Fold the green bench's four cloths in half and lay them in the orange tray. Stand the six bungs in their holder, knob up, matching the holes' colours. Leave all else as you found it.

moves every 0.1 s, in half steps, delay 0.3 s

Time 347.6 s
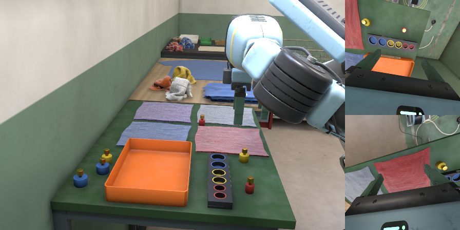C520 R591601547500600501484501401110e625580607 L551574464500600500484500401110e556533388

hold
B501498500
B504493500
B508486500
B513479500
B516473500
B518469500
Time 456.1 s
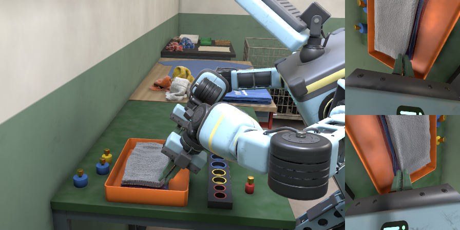C520 R507619511447585497415447508004e556581586 L502619456448584512584553493004e560564378

R500500500502500499510 L500500500500500500510
R500498500e500506497 L502496499
R503494500500500500522e502512499 L502494499500500500514
R504492499e502516496 L504492499
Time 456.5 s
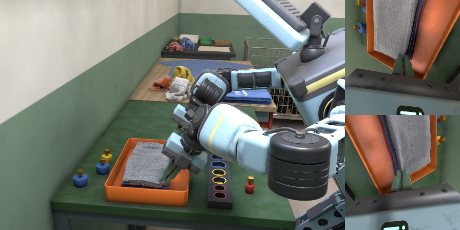C520 R508619511447585497415447508004e556581587 L502619456448584511584553492008e560564378

R507490499500500500504e502514496 L507490499500500500504
R510490497 L510488500499500498500
R514488499500500497504 L513488500499500496504
R517482499499500493500 L516482500499500493500
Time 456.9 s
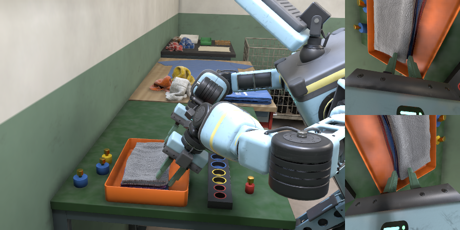C520 R508618511447585497415448508032e556583586 L503618456448585511584553492032e560564378

R519474498500500490506 L519476498500500490506
R519464498499500486500 L519466498500500487500
R514456499499500483506 L514458499498500484506
R503452500499500480500 L506452501498500481500
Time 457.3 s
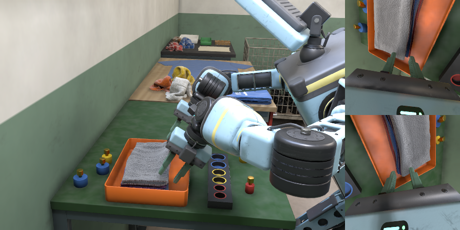C520 R511615511450587497413451508042e556583586 L506615456451586511586550492042e561562377

R496452501498500478500 L497450502498500478500e487466518
R490456500498500478500 L490456503500500477500
R490466500498500481500 L488466502499500480500
R493482501498500488500 L493480501498500488500
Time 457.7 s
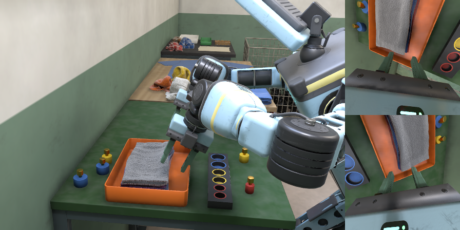C520 R513605511462592497408462508048e555579583 L508605455462592510592539492048e560558378

R497494500499500496503 L497494500499500496503
L500500500500500500500
hold
hold
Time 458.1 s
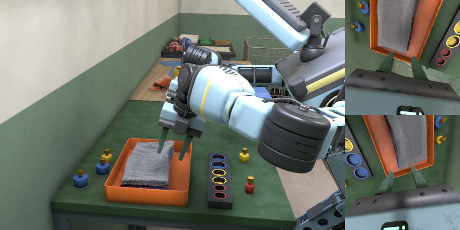C520 R512599511473596495404473509048e554574580 L506599456473596509596528491048e558553382

hold
R506502521497498500500e504500525 L512502503503504498500
R512504541495496497497e512508550 L527504504505510493497
R522504562489492493500e521520571 L542504508505514491500
R527506576488490492500e528526580 L553506509508518488500
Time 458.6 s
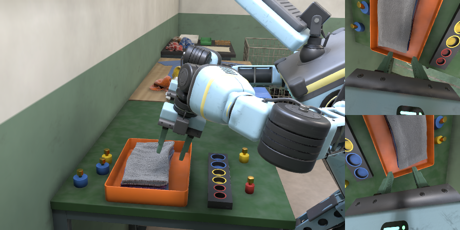C520 R512599511473596495404473509051e554574580 L506599456473596509596528491051e557553382

R531506583487490490500e536526587 L559506509510520487500
R531506583487490490497 L559506509509518485497
R531506583487490490500 L556506509507518487500
R529506584487490490500 L556506509508520488500
